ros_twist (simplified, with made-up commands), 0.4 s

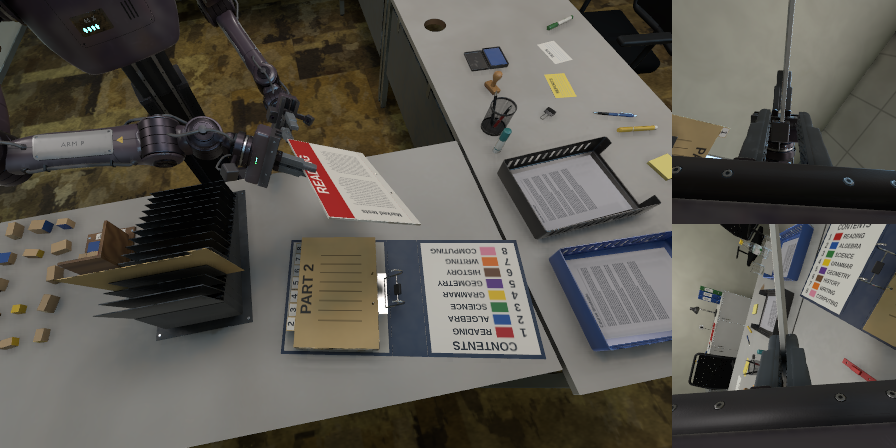R 598 200 1081, 58 72 -38, 17 -56 -81, 4. L 433 234 1024, 92 -20 33, -17 56 81, 26. Base. Camera 982 62 1616, -41 20 -89, 52 85 -5

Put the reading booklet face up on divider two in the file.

right_twist: {linear: {x: -0.003, y: 0.002, z: -0.003}, angular: {x: 0.01, y: 0.01, z: -0.02}}
right_gripper: {position: 0.000}
left_twist: {linear: {x: 0.000, y: -0.001, z: 0.000}, angular: {x: 0.00, y: 0.00, z: 0.00}}
left_gripper: {position: 0.026}
cmd_vel: {linear: {x: 0.000, y: 0.000}, angular: {z: 0.000}}
